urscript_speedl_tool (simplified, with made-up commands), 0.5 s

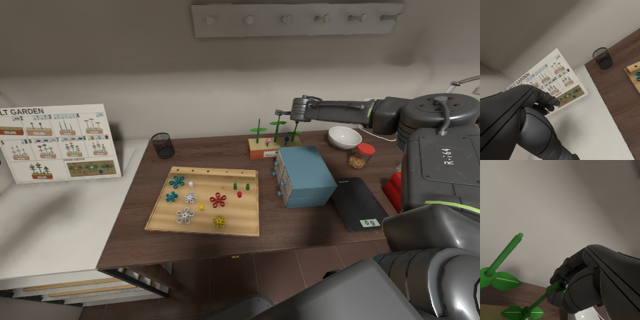R 250 413 640, 15 93 33, 39 -36 85, 7, tips 13 29 104, 20 49 105, 6 48 105, -8 36 49, -19 35 44. L -458 240 179, 0 100 0, 36 0 -93, 81, tips 13 10 103, 18 -89 104, 3 -90 105, -11 -90 102, -24 -88 86. Base. Head -21 46. Camera 593, 0 72 70, 100 0 0

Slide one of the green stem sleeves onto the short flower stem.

right: speedl(in_tool([0.000, -0.007, 0.006, 0.00, 0.00, 0.00]), a=5)
right: rq_move(255)
right: set_thumb([0.000, 0.000, 0.000])
right: set_index([0.000, 0.000, 0.000])
right: set_middle([0.000, 0.000, 0.000])
right: set_ring([0.000, 0.000, 0.000])
right: set_little([0.000, 0.000, 0.000])
left: speedl(in_tool([0.000, 0.000, 0.000, 0.00, 0.00, 0.00]), a=5)
left: rq_move(0)
left: set_thumb([0.000, 0.000, 0.000])
left: set_index([0.000, 0.000, 0.000])
left: set_middle([0.000, 0.000, 0.000])
left: set_ring([0.000, 0.000, 0.000])
left: set_little([0.000, 0.000, 0.000])
set_base([0.000, 0.000, 0.000])
set_head([0.00, 0.00])
